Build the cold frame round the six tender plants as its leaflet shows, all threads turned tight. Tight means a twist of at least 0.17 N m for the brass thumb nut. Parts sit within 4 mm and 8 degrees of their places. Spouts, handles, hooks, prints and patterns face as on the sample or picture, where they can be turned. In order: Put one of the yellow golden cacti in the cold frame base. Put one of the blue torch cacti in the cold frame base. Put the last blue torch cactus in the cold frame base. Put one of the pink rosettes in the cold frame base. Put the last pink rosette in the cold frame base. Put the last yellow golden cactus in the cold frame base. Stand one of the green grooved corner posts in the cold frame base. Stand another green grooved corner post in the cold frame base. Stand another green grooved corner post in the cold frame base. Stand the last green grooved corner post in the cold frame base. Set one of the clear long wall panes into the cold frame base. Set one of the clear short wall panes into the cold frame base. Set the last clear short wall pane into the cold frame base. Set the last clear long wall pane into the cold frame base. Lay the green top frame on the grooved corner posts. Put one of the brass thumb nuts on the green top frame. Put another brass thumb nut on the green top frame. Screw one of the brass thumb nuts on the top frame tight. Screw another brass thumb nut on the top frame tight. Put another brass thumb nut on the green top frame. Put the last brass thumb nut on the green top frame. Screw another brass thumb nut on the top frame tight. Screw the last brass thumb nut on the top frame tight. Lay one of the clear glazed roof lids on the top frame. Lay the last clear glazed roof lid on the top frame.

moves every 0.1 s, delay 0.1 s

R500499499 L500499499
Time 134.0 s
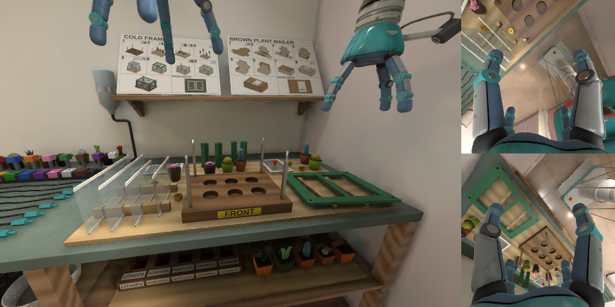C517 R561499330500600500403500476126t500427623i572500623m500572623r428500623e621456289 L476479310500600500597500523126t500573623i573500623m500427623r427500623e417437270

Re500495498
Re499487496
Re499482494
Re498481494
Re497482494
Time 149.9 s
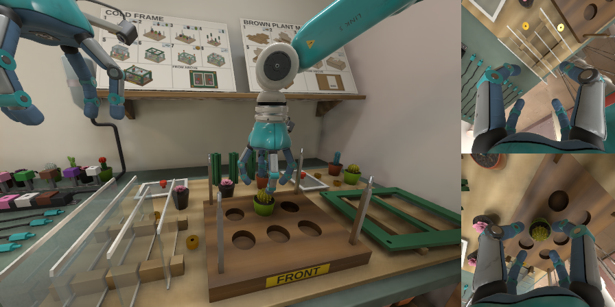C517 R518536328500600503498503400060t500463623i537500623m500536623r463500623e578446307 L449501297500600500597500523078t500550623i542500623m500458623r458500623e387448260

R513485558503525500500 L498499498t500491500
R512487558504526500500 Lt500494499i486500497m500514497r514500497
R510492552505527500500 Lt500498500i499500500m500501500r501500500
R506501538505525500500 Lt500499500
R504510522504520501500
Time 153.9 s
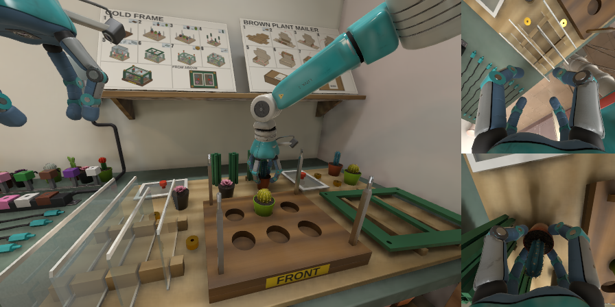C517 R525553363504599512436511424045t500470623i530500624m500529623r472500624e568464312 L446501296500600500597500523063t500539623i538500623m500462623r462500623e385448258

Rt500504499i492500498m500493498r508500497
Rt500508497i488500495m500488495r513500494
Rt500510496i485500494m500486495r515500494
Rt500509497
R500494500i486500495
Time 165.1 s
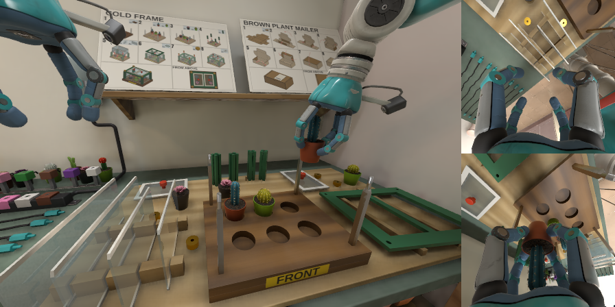C517 R540521328475596511410481462041t500472623i526500623m500527622r472500623e614440289 L446501296500600500597500523063t500539623i538500623m500462623r462500623e385448258

R486553499500494500500
R493544504500496501500
R498532505500497501500
R500517503
R500506501
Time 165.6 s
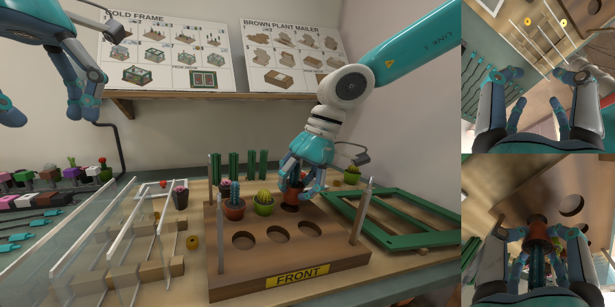C517 R534544328474596508414480454041t500472623i526500623m500527622r472500623e604451300 L446501296500600500597500523063t500539623i538500623m500462623r462500623e385448258

hold
hold
hold
R500505500501500500500
R500511500502500500500e494503504
R500514499
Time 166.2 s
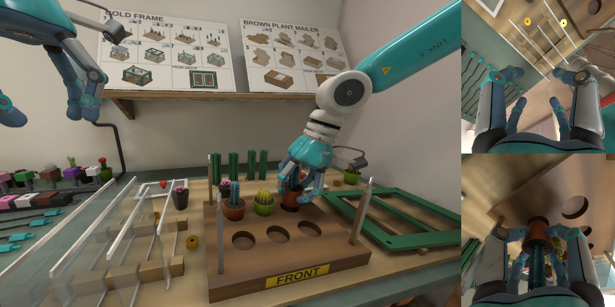C517 R534545328474596508414480454041t500472623i526500623m500527622r472500623e603453301 L446501296500600500597500523063t500539623i538500623m500462623r462500623e385448258

R500512499
R500507499
R500503499
Rt500509497i486499496m500489497r513499496
Ri486499496r513499496
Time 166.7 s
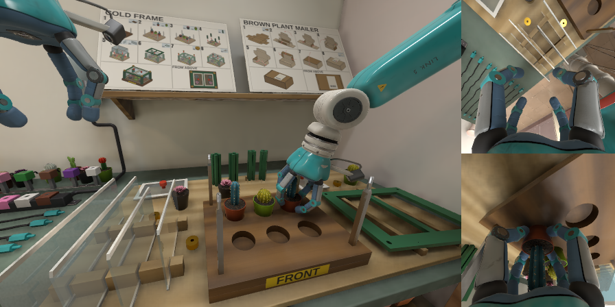C517 R534552328474596510414481453041t500472623i526500623m500527622r472500623e601455303 L446501296500600500597500523063t500539623i538500623m500462623r462500623e385448258

Ri486499495r514499495
Ri486499495r513499496
Ri486499495r513499496
Ri486499496r513499496
Rt500507498i490499497m500492498r510499497
Rt500502499i496500499m500497499r504500499
R500499499t500499500i501500500m500501500r499500500
Rt500498500i502500500m500502500r498500500
R500497499t500497500i503500500m500503500r497500500
R500490499t500496500i504500500m500504500r496500500
R500481499t500493500i509500500m500507500r493500500
R499473499500499499500
R497468499500498498500m500505500
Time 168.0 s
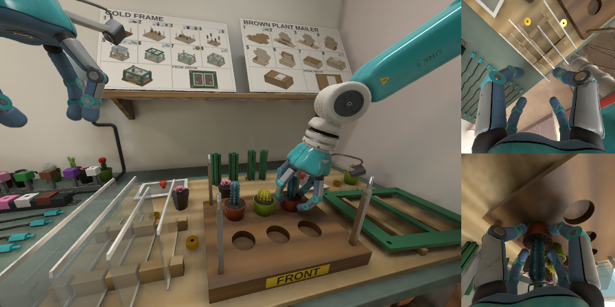C517 R534548328474596509414481453052t500467623i532500623m500532623r467500623e602453302 L446501296500600500597500523063t500539623i538500623m500462623r462500623e385448258

R492460498499496495500
R488454500499493492500
R481459506499490490500e473479503
R474470513498489489500
R464485522497490490500
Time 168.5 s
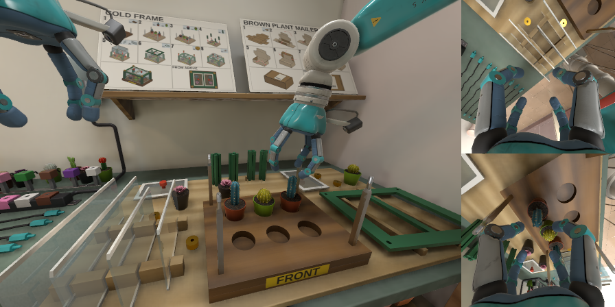C517 R530530329482598507416488447060t500463623i538500623m500537623r463500623e597443300 L446501296500600500597500523063t500539623i538500623m500462623r462500623e385448258

R457499528498491491500
R453511528498492492500
R452517525498492492500
R456524521497491492500
R463528517497491492500
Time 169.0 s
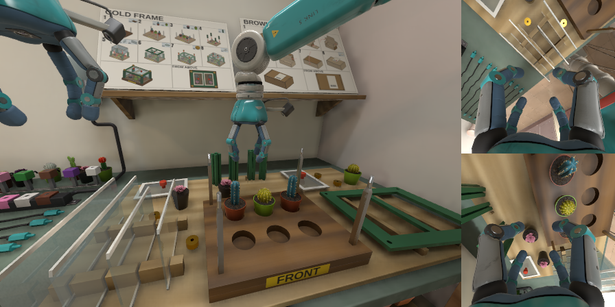C517 R506529342500600499427500431060t500463623i538500623m500537623r463500623e566450309 L446501296500600500597500523063t500539623i538500623m500462623r462500623e385448258

R477528510498493493500
R490523504499495495500
R498513502
R500505501
hold
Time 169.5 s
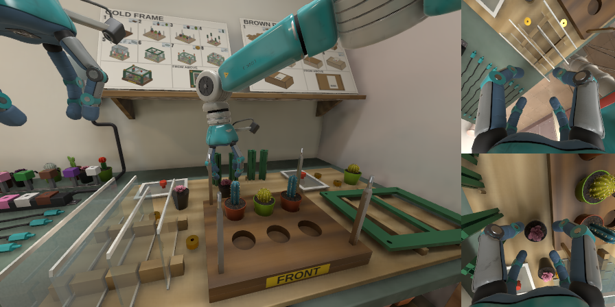C517 R495542347512599495436504423060t500463623i538500623m500537623r463500623e545465309 L446501296500600500597500523063t500539623i538500623m500462623r462500623e385448258

R500500499
hold
hold
hold
R500508499
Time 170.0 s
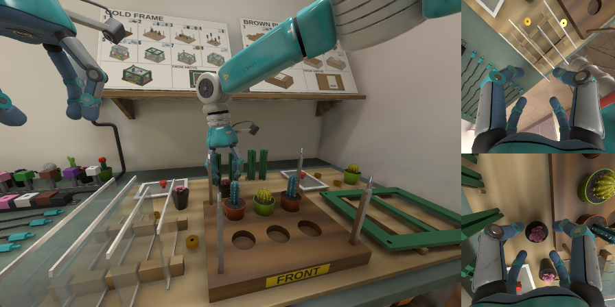C517 R495543347511599496436504423060t500463623i538500623m500537623r463500623e545466309 L446501296500600500597500523063t500539623i538500623m500462623r462500623e385448258

R500519499
R500524499
R500521500
R500512499
R500503499
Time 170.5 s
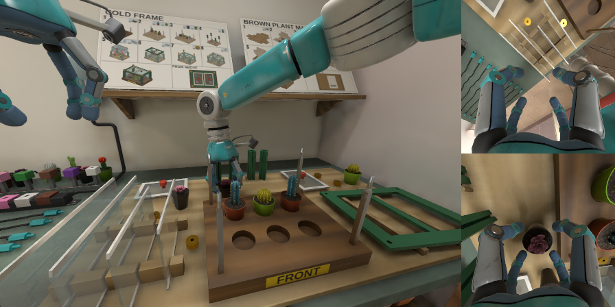C517 R495553347511599496436504423060t500463623i538500623m500537623r463500623e543472309 L446501296500600500597500523063t500539623i538500623m500462623r462500623e385448258

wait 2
Rt500504500i495500500m500496501r505500500
hold
Rt500504500i494500500m500495500r505500500
Rt500504500i494500500m500495500r505500500
Rt500504500i494500500m500495500r505500500
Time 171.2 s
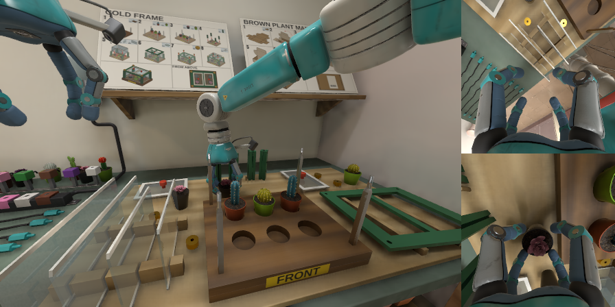C517 R495553347511599496436504423053t500467623i533500623m500534623r467500623e543473309 L446501296500600500597500523063t500539623i538500623m500462623r462500623e385448258

Rt500504500i494500500m500495500r505500500
Rt500504500i494500500m500495500r505500500
Rt500499500i499500499m500495500r501500500
Rt500501499i496500498m500497499r503500499
Rt500505498i491500496m500493497r508500497
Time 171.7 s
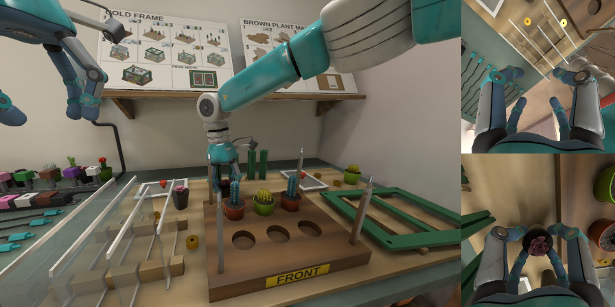C517 R495553347511599496436504423044t500470623i529500624m500528624r471500624e543473309 L446501296500600500597500523063t500539623i538500623m500462623r462500623e385448258

Rt500510497i486500495m500489495r513500495
Rt500510497i485500495m500487495r515500495
R501494499500499500500
R503485498500498500500
R507473494500493500500
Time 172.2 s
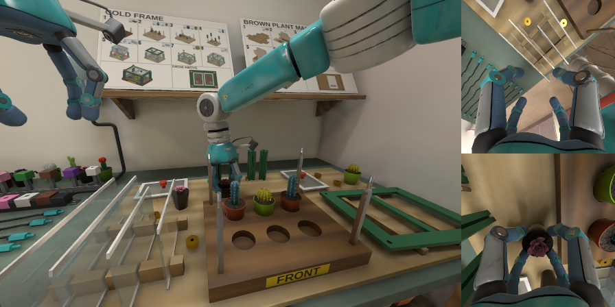C517 R495553347511599496436504423042t500472622i527500623m500527623r472500623e543472309 L446501296500600500597500523063t500539623i538500623m500462623r462500623e385448258

R513462489500486501500
R518454485500478502500
R521450482500472502500
R522457480500469501500
R522471478499469501500
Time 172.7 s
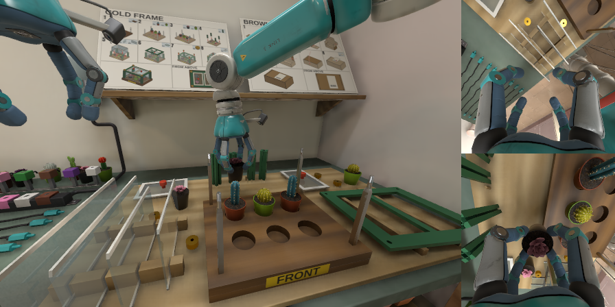C517 R503533342510600500463503407041t500472622i527500623m500527622r472500623e558455310 L446501296500600500597500523063t500539623i538500623m500462623r462500623e385448258

R524487474499471501500
R527500470500475500500
R531499466500478500500e535486492
R536490463500480500500
R537490465500478500500
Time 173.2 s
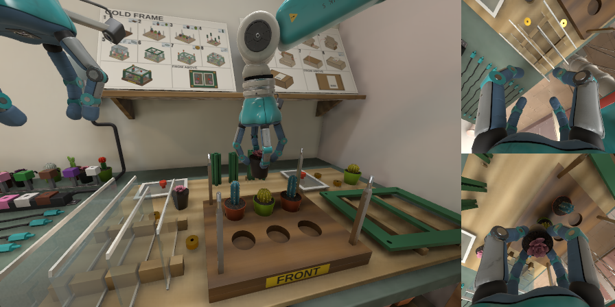C517 R515527329508600504509503400041t500472622i527500623m500527622r472500623e577445307 L446501296500600500597500523063t500539623i538500623m500462623r462500623e385448258

R534502469500473499500
R529519476500472499500
R524536482500476499500
R518540488500483499500
R512533492500489499500i487499496r514499495e503515505
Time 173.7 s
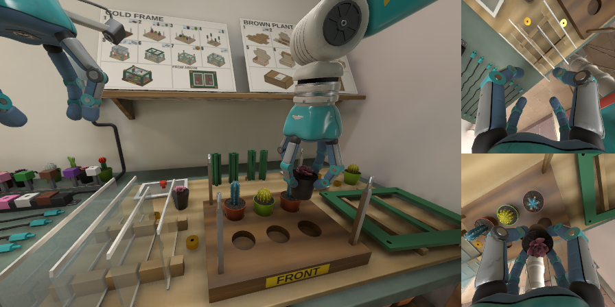C517 R532530314505600508553504415041t500472622i527500623m500527622r472500623e595445303 L446501296500600500597500523063t500539623i538500623m500462623r462500623e385448258

R507521495e499509504
R503510498500498500500
hold
Ri487499496r514499495
R500499499i487499496r514499495
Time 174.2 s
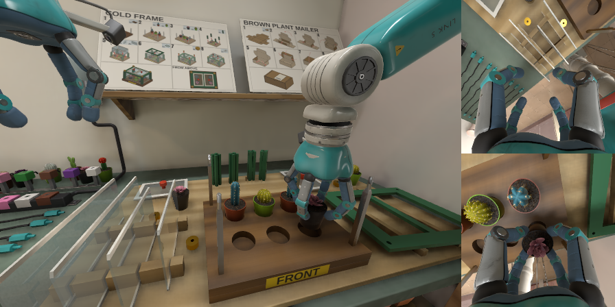C517 R537544311505600508565503424041t500472622i527500623m500527622r472500623e596451304 L446501296500600500597500523063t500539623i538500623m500462623r462500623e385448258

R500499499501500500500i487499496m499488496r514499495
Ri487499496m499488496r514499495
Ri487499496m499488496r514499495
Ri487498496m499488496r514498495
R501501499499500500500i487498496m499488496r514498495
R502507498497500501500i487498496m499488496r514498495
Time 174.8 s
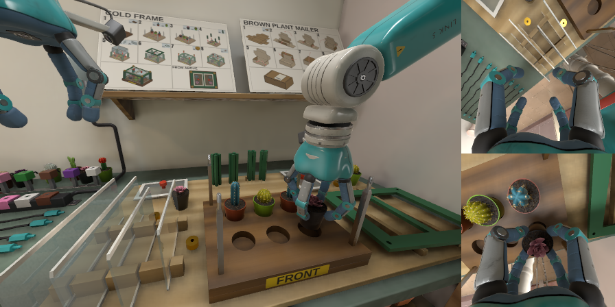C517 R537544311505599509565504424041t500472622i527500623m500526623r472500623e595451304 L446501296500600500597500523063t500539623i538500623m500462623r462500623e385448258

R502511498497500502500i487498496m499488496r514498495
R501512499i487498496m499488496r514498495
R500510499i487498495m499488496r514498494
R500505499i487498495m499488496r514498494
R500501499i487498495m499488496r514498495
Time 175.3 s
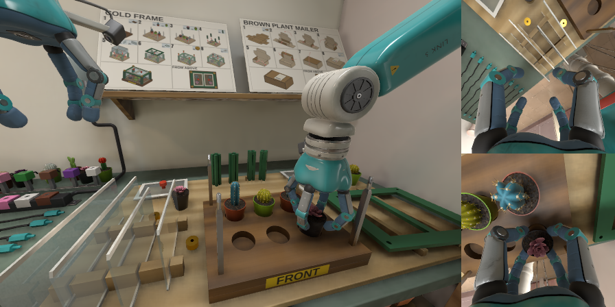C517 R538550311503600506565502424041t500472622i527500623m500526623r473500623e596455305 L446501296500600500597500523063t500539623i538500623m500462623r462500623e385448258

Ri487498495m499488496r514498495
R500499499i487498496m499488496r514498495
Ri487498496m499488496r514498495
Ri487498496m499488496r514498495
Rt500509497i487498496m499488496r514498495
Ri487498495m499488496r514498495
Rt500505499i493499498m499494498r507499498 L503502503500499500500t500499500i499500500m500501500r501500500
R500498499t500499500i499500500m500499500r501500500 L507507509500496500500
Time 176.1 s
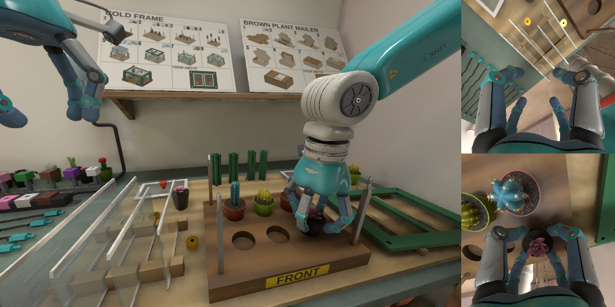C517 R538550311503600506565502424041t500472622i527500623m500526623r473500622e596455306 L446501296500600500597500523063t500539623i538500623m500462623r462500623e385448258

Rt500498500i501500500m500501500r499500500 L512515519500492501500
R500497500t500497500i503500500m500503500r498500500 L518524530500487501500
R501492500t500497500i504500500m500504500r497500500 L523531538500482500500
R501484500t500494500i509500500m500508500r493500500 L526535542501477500500
R500475500 L526537544501472500500
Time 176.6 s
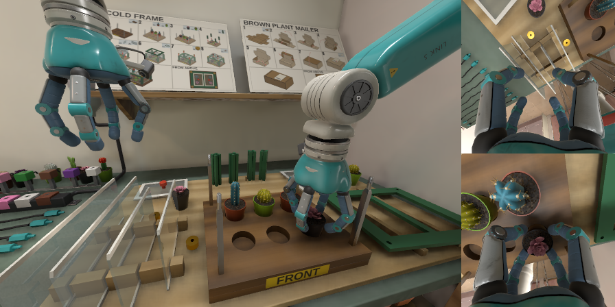C517 R538549311503600506565502424048t500468623i530500623m500530623r470500623e596454305 L454512309500600499591501541061t500538623i537500623m500463623r463500623e395454268

R499467502i505500500m500506500r495500500 L525537545501468500500
R499459507t500498500e505478489 L520538544501469500500
R500451511499500500500e507475486 L513541541502473500500
R506451513r499500500 L506538532502480500500
R518462514499500501500 L500532521501488500500
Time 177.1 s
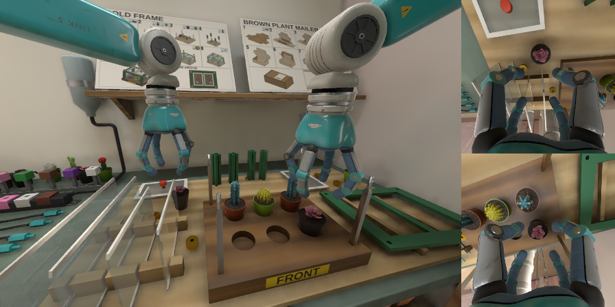C517 R537533313503600506565502424060t500463623i537500624m500537623r463500623e600444300 L464531330499600499561501579061t500538623i537500623m500463623r463500623e418468279

R534478514499500501500 L498521511501494500500
R549494514499500500500 L499510504
R558502513499500500500
R562502510499500500500e538508469
R558496506498500500500
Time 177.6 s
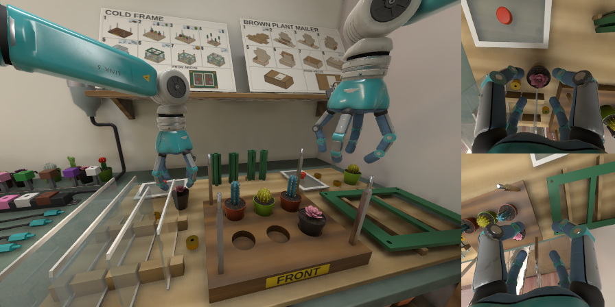C517 R554520322502600504565502424061t500463623i537500624m500537623r463500623e617444288 L465544338499600500547500588061t500538623i537500623m500463623r463500623e424476280

R551488502498500501500 L500499499500499500500
R541487500498500501500
R529491502498500501500 L500499499500500500500
R517496502
R507498501 L500498500
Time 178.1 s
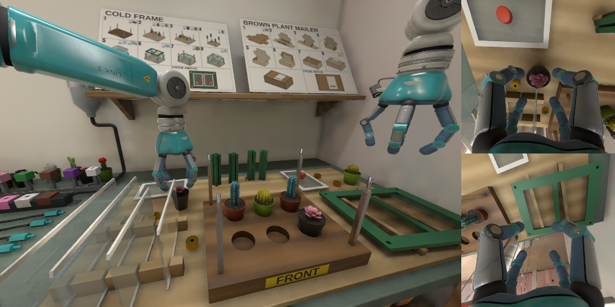C517 R582517325500600500564500424061t500463623i537500624m500537623r463500623e631447273 L465544339499600500547500588061t500538623i537500623m500463623r463500623e424476281

hold
hold
hold
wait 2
R499498500 L500499499
hold
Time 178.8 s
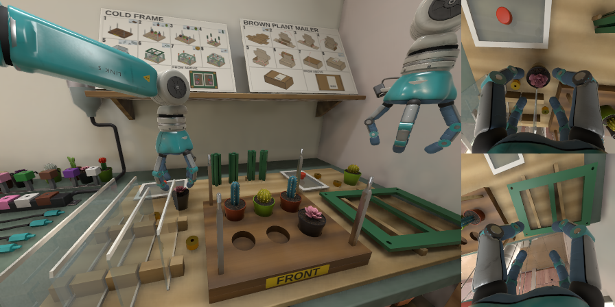C517 R584517325500600500565500424061t500463623i537500624m500537623r463500623e631447272 L465544339499600500547500588061t500538623i537500623m500463623r463500623e424476280

hold
R500499499
hold
L500499499
L500504499
L500511499
L500517499
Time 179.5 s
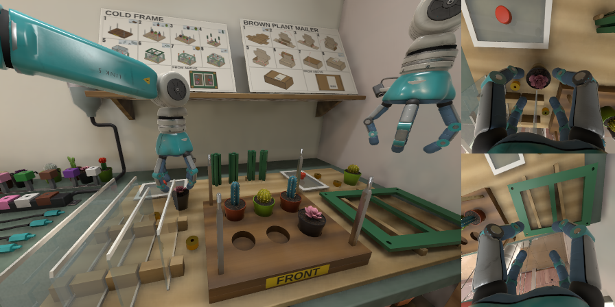C517 R584517325500600500565500424061t500463623i537500624m500537623r463500623e631447273 L465546339499600500547500588061t500538623i537500623m500463623r463500623e424476280

L500520499
L500518499
L501513499
L501506499
hold
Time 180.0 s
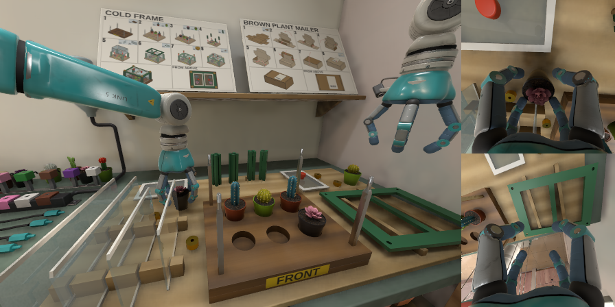C517 R584517325500600500565500424061t500463623i537500624m500537623r463500623e631447273 L465555338499600500547500588061t500538623i537500623m500463623r463500623e426482280

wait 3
Lt500496500i496500500m500504500r504500500
Lt500495500i495500500m500505500r505500500
Lt500495500i495500500m500505500r505500500
Lt500495500i495500500m500505500r505500500
Lt500495500i495500500m500505500r505500500
